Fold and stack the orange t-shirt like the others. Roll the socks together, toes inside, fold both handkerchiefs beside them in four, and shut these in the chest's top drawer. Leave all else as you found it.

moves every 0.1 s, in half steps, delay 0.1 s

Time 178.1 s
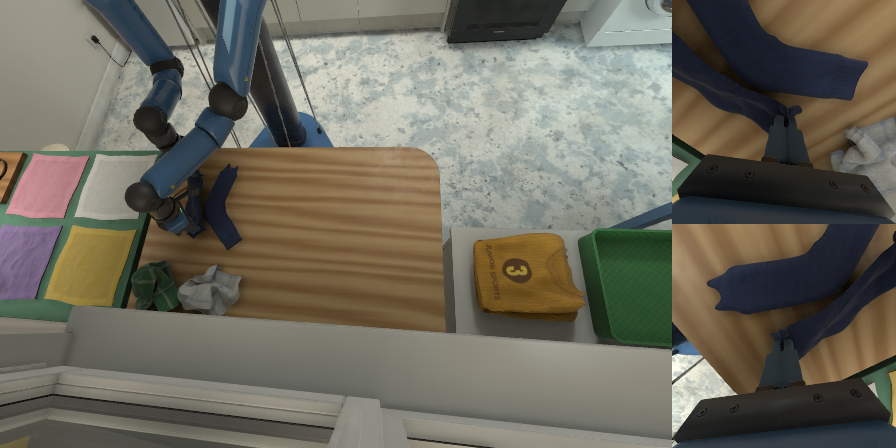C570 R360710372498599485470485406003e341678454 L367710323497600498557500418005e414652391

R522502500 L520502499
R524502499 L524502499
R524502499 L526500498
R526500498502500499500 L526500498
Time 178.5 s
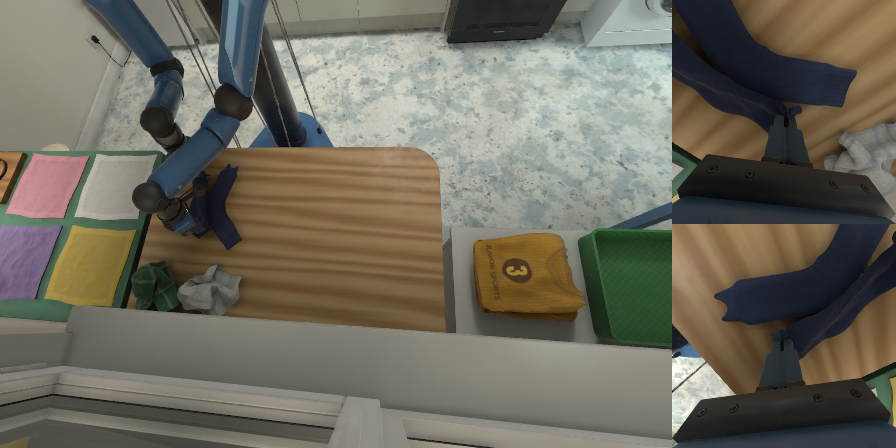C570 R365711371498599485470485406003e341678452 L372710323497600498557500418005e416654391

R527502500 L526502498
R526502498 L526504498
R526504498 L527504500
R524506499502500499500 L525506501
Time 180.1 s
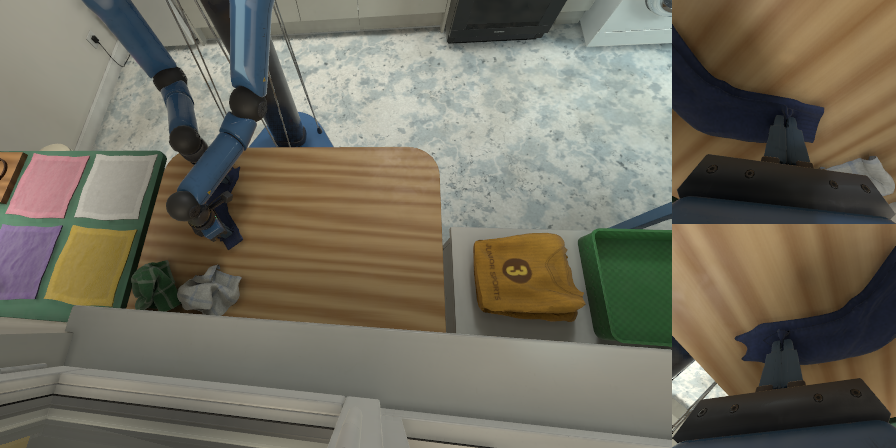C570 R381720370500600500469499405003e347677440 L389720322500600500557500418005e424659393

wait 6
L502500499
R501500502500500500510 L502500499500500500506
R503498505500500500508 L503498496
R502498508500500500519 L504498494500500500518
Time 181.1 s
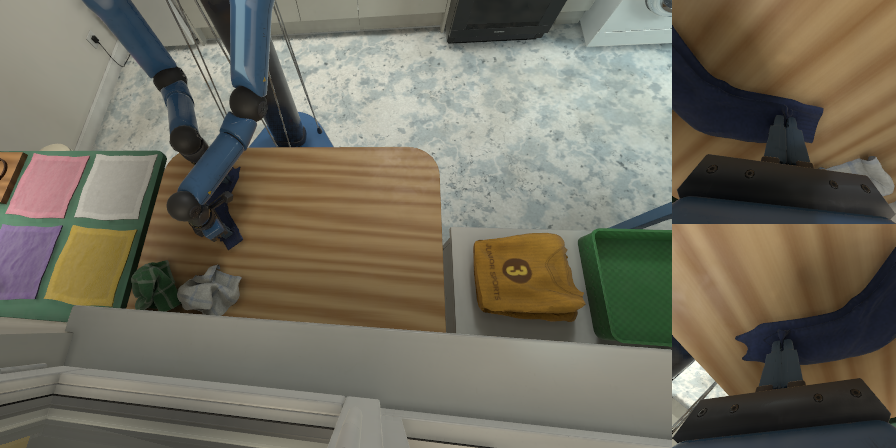C570 R381720370500600500469499405003e347677440 L389720322500600500557500418005e424659393

R503498510 L505498493
R503498510500500500521 L507498492500500500517
R503498510 L507498492
R503498510500500500529 L507498492500500500508
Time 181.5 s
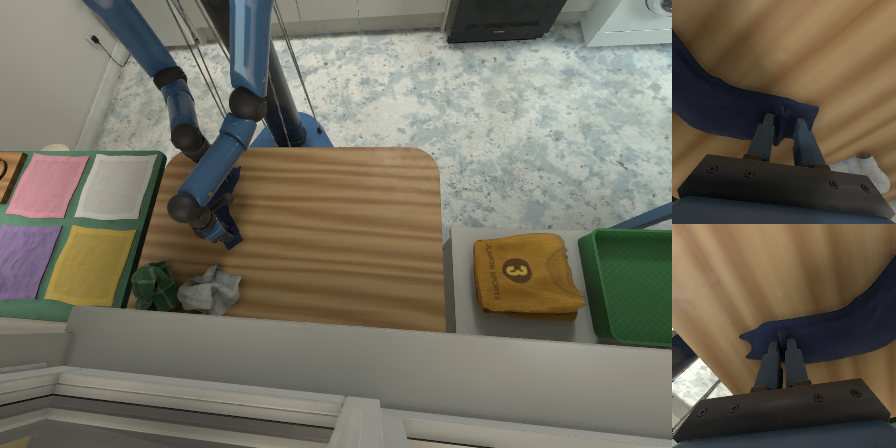C570 R382719372500600499469499405013e346677442 L390719320500600500557500418035e425658392

R503496510 L505496493
R503492510 L505492493
R501486506496500500500 L503484496
R501480502493500499500 L499478498
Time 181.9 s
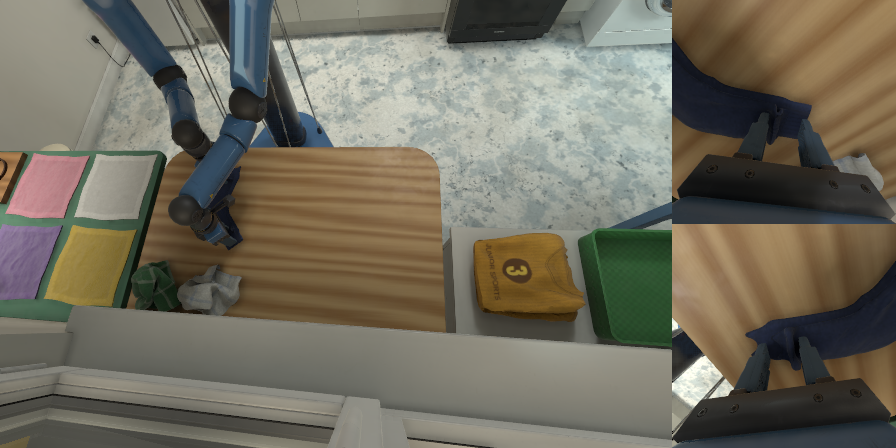C570 R383719374500600499469499405042e346678443 L391718318500600500557500418043e425657391

R500480500493500499500 L498480501
R500482500494500501500 L501484502
R500488500 L500488500
R500492500498500501500 L500492500
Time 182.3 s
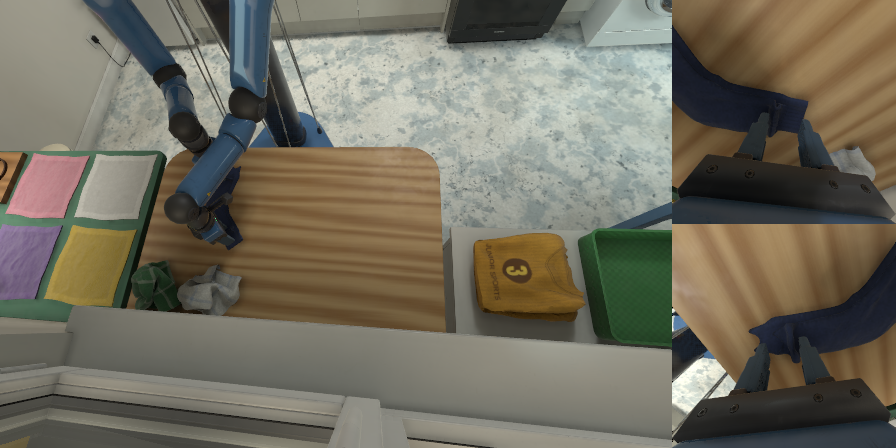C570 R383714374500600494469494405042e345678444 L391714318500600500557500418043e425657391

L500496500
hold
hold
R500502500 L500502500
R502504499500500500503 L499504503501500502503
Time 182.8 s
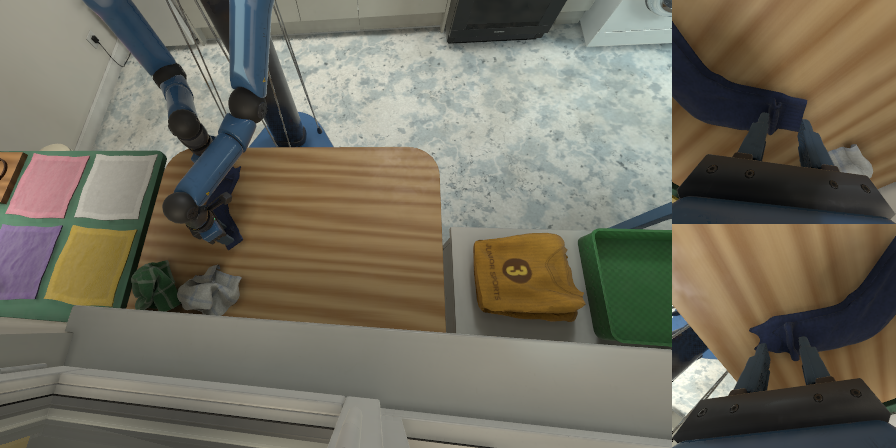C570 R383714374499600493469493405042e345678445 L391713318500600500557500418043e425657391

R503508496 L497508504504500503500
R503512496503500501504 L496512506
R504516495 L496516506504500503500
R504516495503500501500 L495520507504500503500
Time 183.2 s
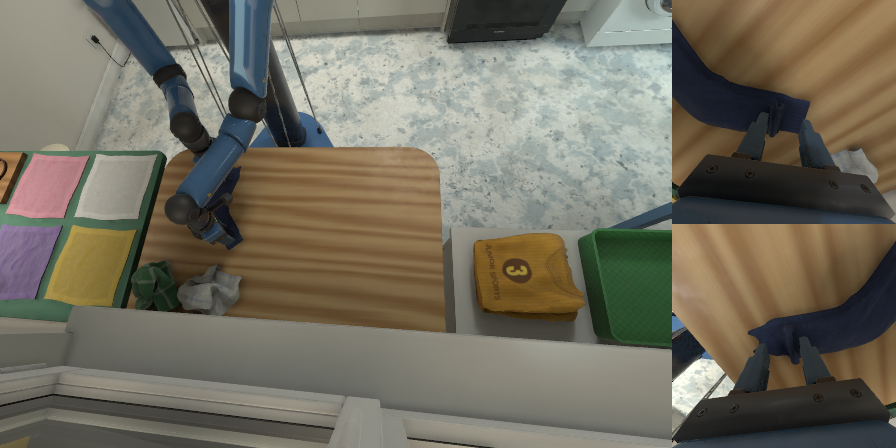C570 R383715373499600494469494405046e346678444 L391715319499600502557502418046e425657390

R503516496 L497516504
R501514497 L499514503
R500512500 L501514502
R499512503 L500512500
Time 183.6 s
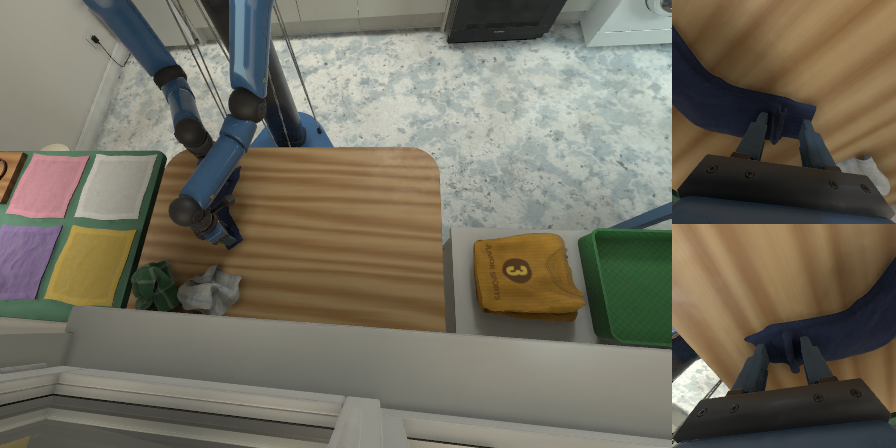C570 R384719373498600495469495405046e346678443 L390719320498600503557504418046e425657390

R498512501 L500510500
R500510500 L500508500
R500506500 L500506500
R500506500 L500506500
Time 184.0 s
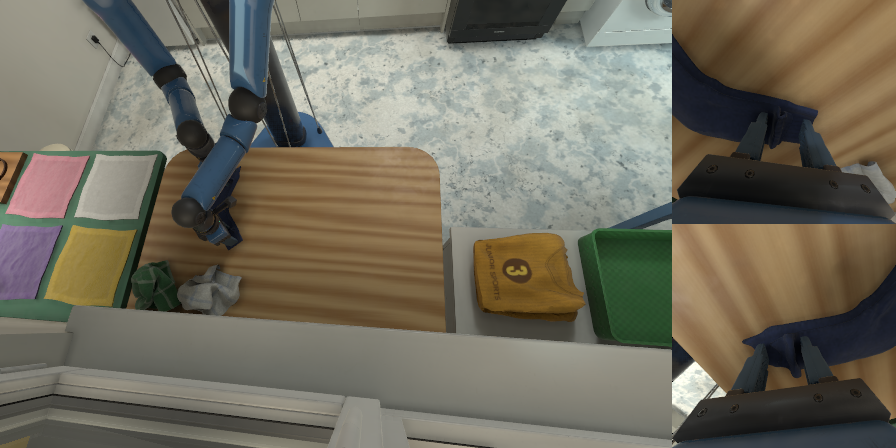C570 R384721373499600495469495405046e346678444 L390721320498600503557504418046e425657390

hold
hold
R499506498500500500494 L499506503503500501495
R499506494500500500490 L496506506503500501489
R498506492500500500490 L495506507
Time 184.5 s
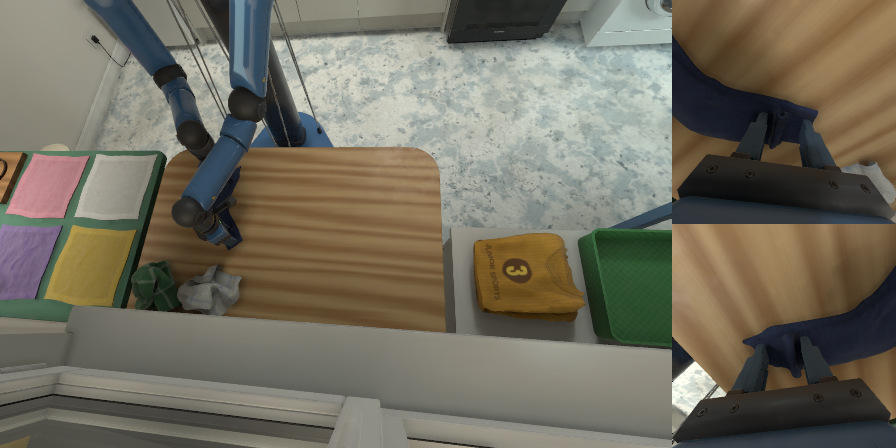C570 R384721373499600495469495405046e346678444 L390721320498600503557504418046e425657390

R496504493500500500490 L495506507500500500487
R496504493500500500493 L496506506
R496504493500500500490 L496504506503502501494
R496504493500500500492 L496504506
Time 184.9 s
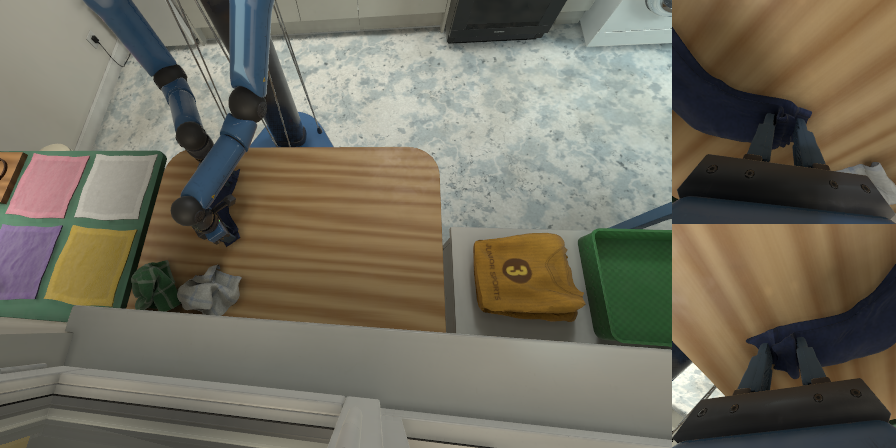C570 R383721371499600495470495405031e346678443 L389721321498600503557504418029e425658391

R497504495500500500490 L496504506500500500495
R497504495 L496504509
R497504495503500501495 L497504508500500500494
R496504493 L496504506
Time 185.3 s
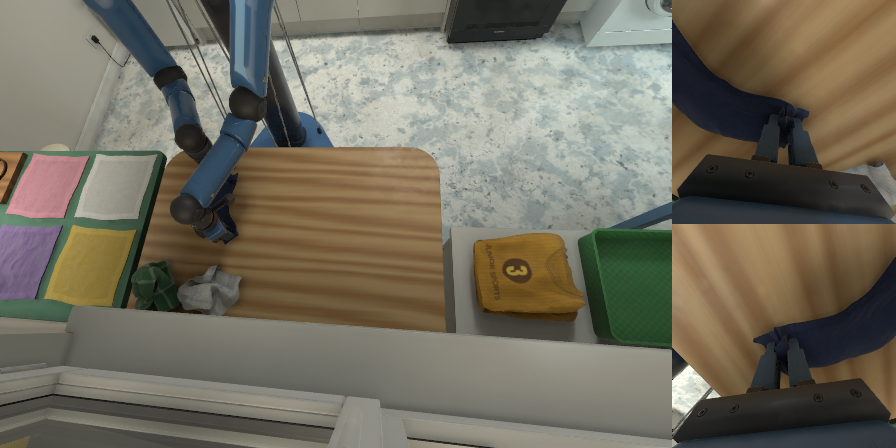C570 R383721370499600495470495405016e346677442 L388721322497600503556504417018e425658392

R497504495500500500496 L496504506502500499496
R497504495
L498504505500500500497
hold
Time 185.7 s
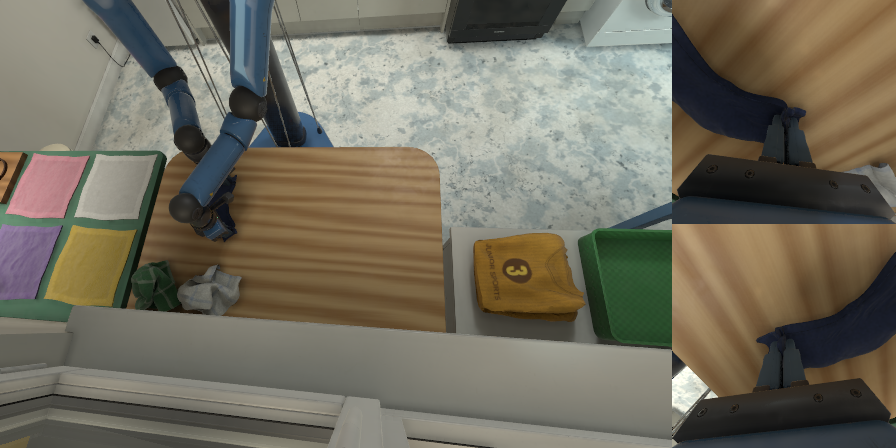C570 R382721369499600495470495405007e347677441 L388721323498600504556504417009e424658392

R499504498
hold
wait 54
R497502499502498499500 L503502501499498498500
R495498498504496500500 L504500503499494498500
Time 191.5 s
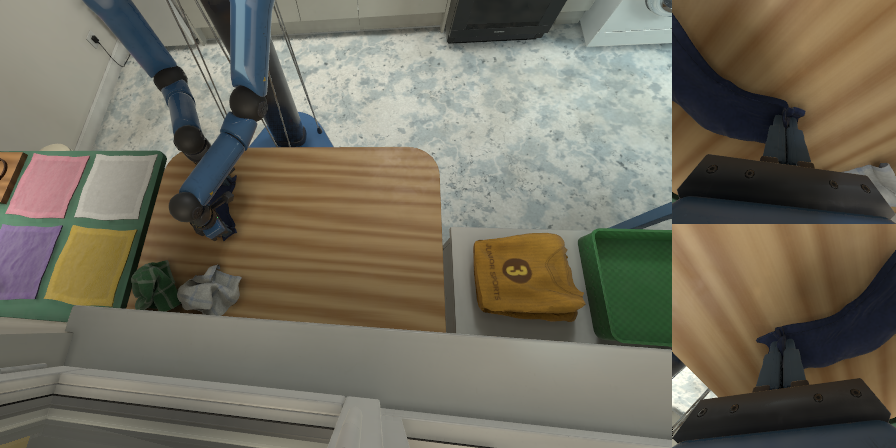C570 R382721368499600495470495405007e347677441 L387721324497600503556504417006e425659393

R490494498506490499500 L507496505496490497500
R487490500506484499500 L512492505495484496500
R484492499504480498500 L515494508498478496500
R480496497502476499500 L516496510499476498500
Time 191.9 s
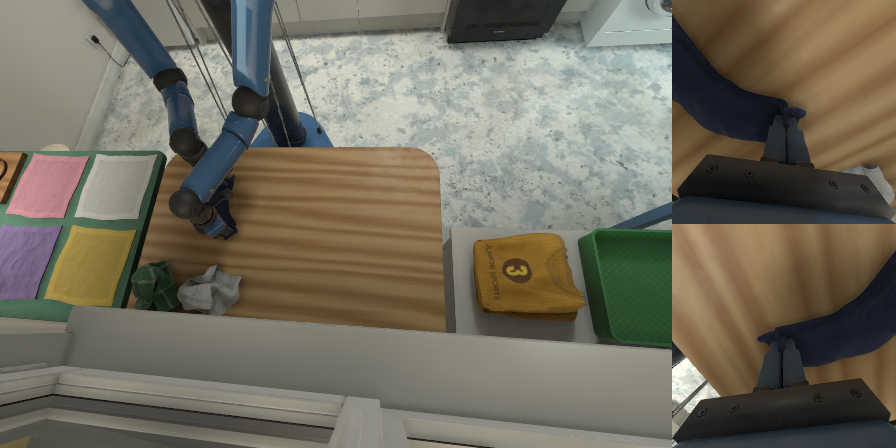C570 R380720368500600499477499403007e347677440 L389720324499600501562501422006e425661395

R480498497500474500500 L519498511499474498500
R480498497500474500500 L519500511500474500490
R480500497500474500500 L516498510500474500500
R480500497500474500500 L517498511500474500500
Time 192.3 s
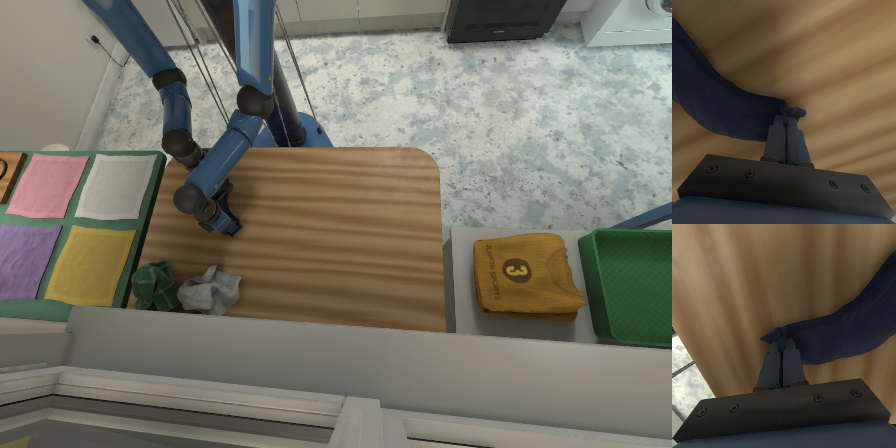C570 R376719367500600500496500400007e346677440 L393720326500600500576500435006e428663398

R479498495500474500500 L518500513500474500500
R480498492501474502500 L515498512500474500500
R482500491501474502500 L514500515500474500500
R484500490500474500500 L513500516500474500500
